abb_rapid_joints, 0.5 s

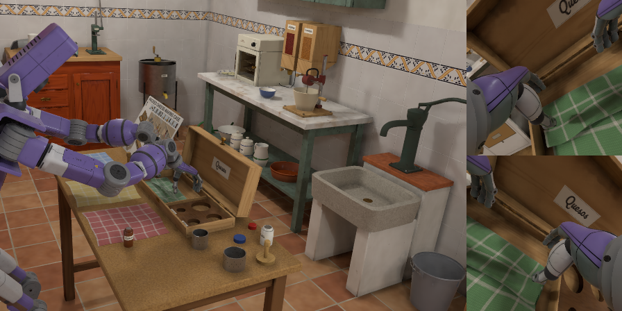R joints 88 15 -54 64 30 -69 38, 692 -81 48, 0 0 -100, 100 2 0, 70, tips 15 4 124, 21 90 126, 4 89 125, -13 90 122. L joints 87 17 -54 67 29 -71 40, 689 95 49, 0 1 -100, -100 -1 0, 71, tips 15 -4 124, 21 -90 125, 4 -90 125, -12 -91 122. Torso joints 411. Base. Camera -63 -1680 877, 48 80 -35, 87 -49 8
T_ROB_R: MoveAbsJ [88.0,15.2,-54.0,64.3,30.3,-69.2,37.9], vmax, fine, tool0;
T_ROB_R: g_MoveTo 70.3;
T_ROB_R: Set_thumb [15.0,4.3,124.2];
T_ROB_R: Set_index [21.3,89.7,125.5];
T_ROB_R: Set_middle [4.1,89.4,125.3];
T_ROB_R: Set_ring [-12.7,90.4,121.9];
T_ROB_L: MoveAbsJ [87.3,17.0,-53.7,66.7,29.4,-70.5,39.7], vmax, fine, tool0;
T_ROB_L: g_MoveTo 70.8;
T_ROB_L: Set_thumb [14.9,-4.1,124.3];
T_ROB_L: Set_index [21.0,-89.6,125.4];
T_ROB_L: Set_middle [4.2,-90.1,125.1];
T_ROB_L: Set_ring [-12.3,-90.7,121.8];
Set_torso [411.2];
Set_base [0.0,0.0,0.0];

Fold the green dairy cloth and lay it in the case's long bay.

T_ROB_R: MoveAbsJ [87.3,15.1,-54.1,64.1,29.8,-68.3,38.1], vmax, fine, tool0;
T_ROB_R: g_MoveTo 60.9;
T_ROB_R: Set_thumb [15.0,9.0,124.1];
T_ROB_R: Set_index [21.3,85.7,125.5];
T_ROB_R: Set_middle [4.1,84.3,125.3];
T_ROB_R: Set_ring [-12.7,86.4,122.0];
T_ROB_L: MoveAbsJ [86.7,16.7,-53.9,65.5,28.8,-69.0,39.6], vmax, fine, tool0;
T_ROB_L: g_MoveTo 61.9;
T_ROB_L: Set_thumb [14.9,-7.4,124.3];
T_ROB_L: Set_index [21.0,-86.2,125.4];
T_ROB_L: Set_middle [4.2,-86.7,125.1];
T_ROB_L: Set_ring [-12.3,-86.7,121.8];
Set_base [0.0,-0.2,0.0];
